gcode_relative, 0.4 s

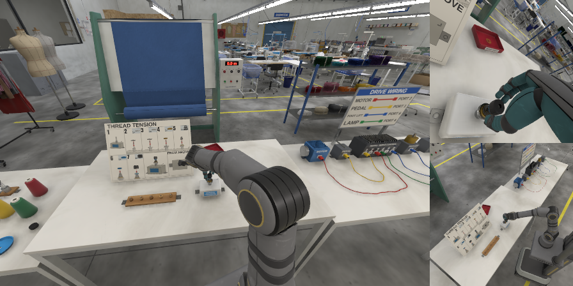R 503 -36 110, -1 0 -100, 69 -73 -1, 32, tips 13 17 104, 17 62 105, 4 62 105. Base. Camera 21 126 636, 77 -30 -57, -37 -93 0

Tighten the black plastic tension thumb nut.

G91 G1 X-0.2 Y-0.2 Z0.8 A0.1 B-0.6 C13.2 S32.2
